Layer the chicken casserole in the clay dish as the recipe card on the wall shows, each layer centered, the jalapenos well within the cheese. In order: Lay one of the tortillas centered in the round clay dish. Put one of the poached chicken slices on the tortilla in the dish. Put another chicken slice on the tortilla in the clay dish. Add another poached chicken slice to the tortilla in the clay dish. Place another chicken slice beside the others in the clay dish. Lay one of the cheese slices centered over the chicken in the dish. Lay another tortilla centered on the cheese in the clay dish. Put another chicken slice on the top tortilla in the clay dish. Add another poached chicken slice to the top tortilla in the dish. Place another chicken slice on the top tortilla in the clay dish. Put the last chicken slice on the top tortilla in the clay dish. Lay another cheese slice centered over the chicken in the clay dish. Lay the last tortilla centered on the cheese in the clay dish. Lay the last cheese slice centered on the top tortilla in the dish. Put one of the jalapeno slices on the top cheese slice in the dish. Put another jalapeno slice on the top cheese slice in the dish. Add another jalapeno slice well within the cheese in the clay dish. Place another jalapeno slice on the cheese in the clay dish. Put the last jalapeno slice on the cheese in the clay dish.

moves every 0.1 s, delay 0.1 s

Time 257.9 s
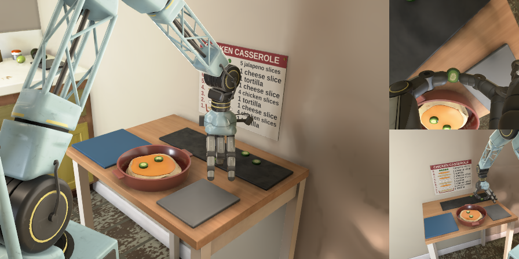C523 R521641514500600499502499400019t500476658i530614666m500519660r470615665e457498456

R446499498
R446499497499500500500
R446499497498500500500r500501499e477489488
R446499498e479490489
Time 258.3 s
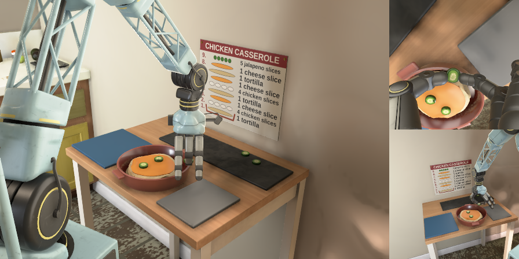C523 R497641513501600497502497400019t500476658i530614666m500519660r470614666e445492451

R448501497499500501500r500500499e479492491
R454506498499500501500r500499500
R464512499
R479514500
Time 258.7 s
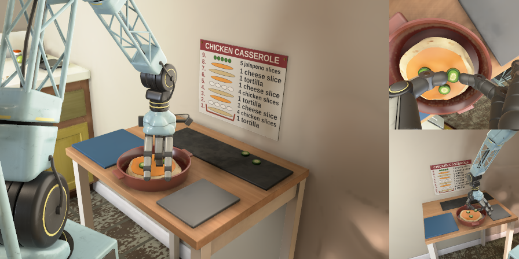C523 R476643512501600495501495400019t500476658i530614666m500519660r470614665e436488448

R490514499
R497509499t500500499i500503498m500499499r500503498
R500503500t500497499i500507494m500504499r500507495
Rt500496500i500509492m500507500r500509493
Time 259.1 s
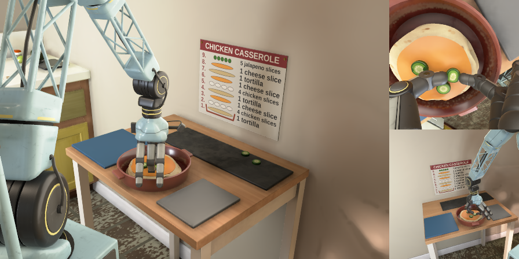C523 R471648512500600495502495400020t500476658i530617664m500519660r470615664e434490450

Rt500496500i500505496m500507500r500508494
R500500500r500505496
Ri500505496
Ri500503497
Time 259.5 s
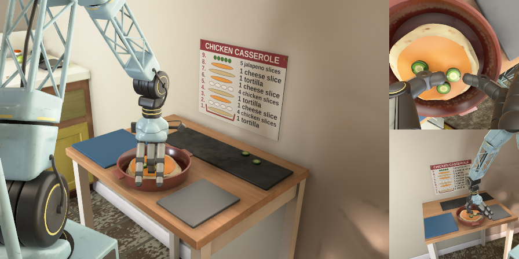C523 R471648512500600495502495400031t500472658i530622659m500526660r470624658e434490450

Ri500502498
Ri500502498
Ri500504496
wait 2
R504492501500498500500t500497500m500503500
R510485503500495500500
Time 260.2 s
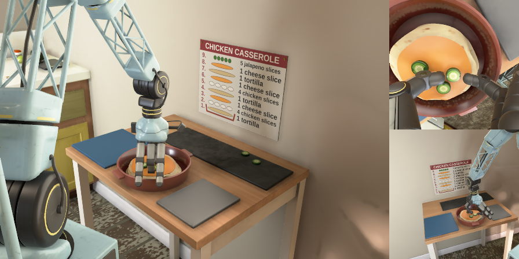C523 R471648512500600495502495400032t500471658i530622659m500527660r470624657e434490450

R526485507500487500500
R542491511500478500500
R553497515501473500500
R555502516501472500500
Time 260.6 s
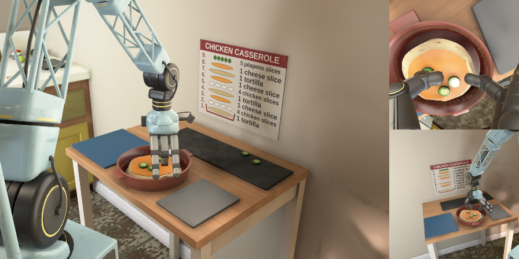C523 R482642515501600495521495402037t500469658i530622659m500529660r470624657e439490449

R555504516501472500500
R555505516502472500500
R556505515502472501500
R556504515502472500500
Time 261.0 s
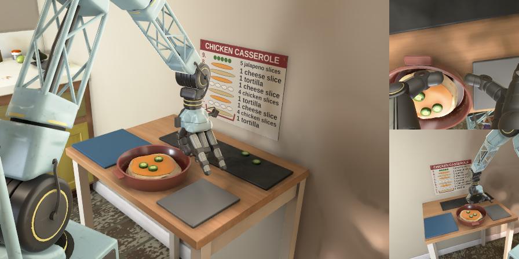C523 R506643522502600497560497420038t500468658i530622659m500529660r470624657e454496455

R555505516502472500500
R554504516501472500500e543522504
R556504516501472500500
R556505516501472501500
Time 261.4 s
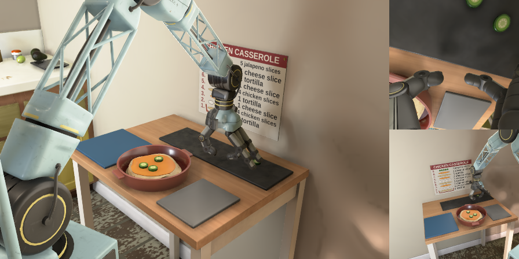C523 R531645529501600499588498453038t500468658i530622659m500529660r470624657e473505458

R553507516501473501500
R549510515502475500500
R535512510502482500500
R519512505501490500500
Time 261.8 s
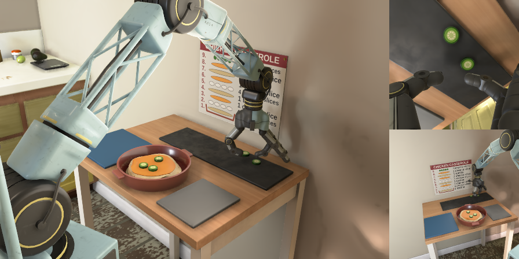C523 R554649536500600499600500493038t500468658i530622659m500529660r470624657e491519460

R507507503
hold
hold
hold
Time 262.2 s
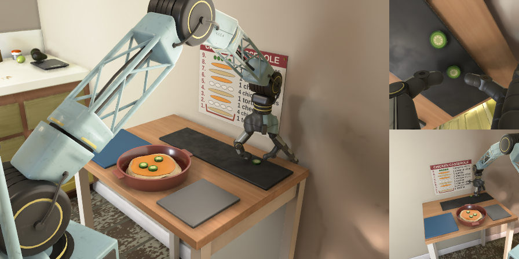C523 R560652538499600500600501502038t500468658i530622659m500529660r470624657e495523461

R500501500
R500503501500502500500
R499504501500503500500
R499505501500504500500
